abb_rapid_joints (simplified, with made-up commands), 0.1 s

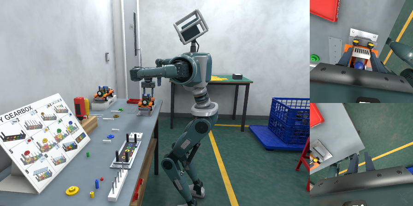R joints 95 71 -96 115 -89 88 -137, 401 -323 946, 0 1 -100, 1 -100 -1, 20. L joints 83 2 -91 87 -97 88 10, 405 -77 895, 0 0 -100, -96 -26 0, 53. Torso joints 380. Base. Camera -260 1418 1298, 36 -89 -27, -93 -37 -1
T_ROB_R: MoveAbsJ [94.7,71.2,-95.7,114.7,-89.0,87.8,-137.2], v10, fine, tool0;
T_ROB_R: g_MoveTo 19.7;
T_ROB_L: MoveAbsJ [82.7,2.0,-91.3,86.7,-97.3,87.9,10.3], v10, fine, tool0;
T_ROB_L: g_MoveTo 53.1;
Set_torso [380.5];
Set_base [0.0,0.0,0.0];

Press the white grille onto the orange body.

T_ROB_L: MoveAbsJ [82.7,2.0,-91.3,86.7,-97.3,87.9,10.2], v10, fine, tool0;
T_ROB_L: g_MoveTo 61.8;
